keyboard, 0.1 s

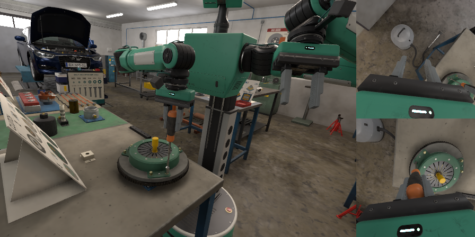R -1 207 523, -1 100 0, -92 -1 39, 29. L 262 62 363, -12 88 -46, -97 0 26, 45. Base. Camera 445, 3 33 94, 100 -9 0

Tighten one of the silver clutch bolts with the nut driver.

R> s1 e12 x29
